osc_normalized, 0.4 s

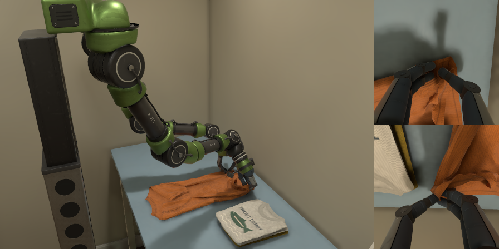R 619 -86 865, 29 0 -96, -11 99 -3, 0, tips 0 -3 141, 12 7 144, -12 8 144. L 629 147 821, 7 -2 -100, 94 -34 7, 6, tips 0 12 145, 12 -11 146, -12 -11 146. Base. Camera -47 -1130 1693, 32 86 -39, 93 -36 -3

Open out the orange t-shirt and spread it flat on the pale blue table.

[0.152, -0.104, 0.042, -0.022, -0.141, 0.050, 1.00, 0.000, 0.000, 0.000, 0.000, -0.006, 0.000, 0.000, 0.000, 0.000, 0.000, 0.000, 0.000, 0.000, 0.000, 0.000, 0.89, 0.000, 0.000, 0.000, 0.000, 0.000, 0.000, 0.000, 0.000, 0.000, 0.000, 0.000, 0.000]
